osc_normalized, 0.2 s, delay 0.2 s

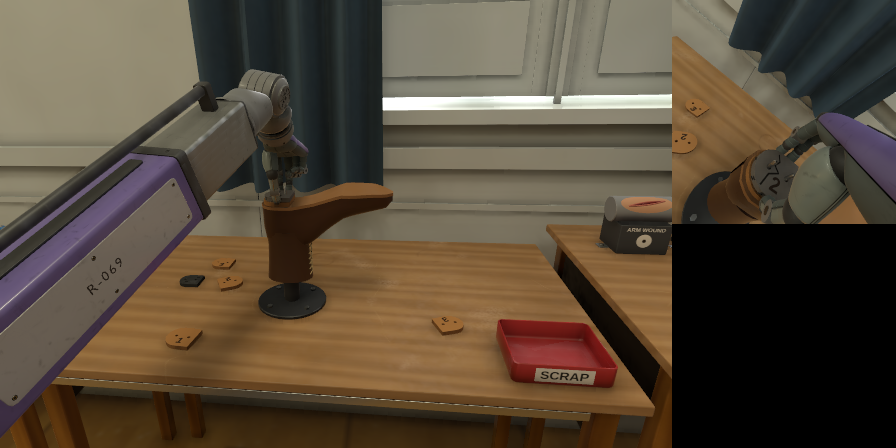R 710 -109 252, 0 0 -100, 100 6 0, 49, tips 15 15 122, 24 79 123, 6 79 123, -8 30 75, -17 31 66. Camera -115 -392 513, 91 19 -36, 19 -98 -2

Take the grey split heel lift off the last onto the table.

[0.001, 0.000, 0.055, 0.000, 0.000, 0.000, 0.26, 0.000, 0.000, 0.000, 0.000, 0.000, 0.000, 0.000, 0.000, 0.000, 0.001, -0.005, -0.019, 0.004, -0.001, -0.023]
